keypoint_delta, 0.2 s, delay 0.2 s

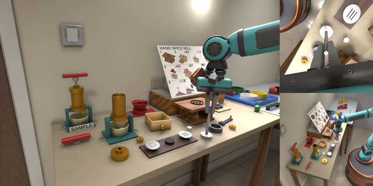R 268 226 582, -1 100 0, -97 -1 25, 9. Camera 344, 0 27 96, 100 -1 0

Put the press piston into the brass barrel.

R497486500491500503509500497
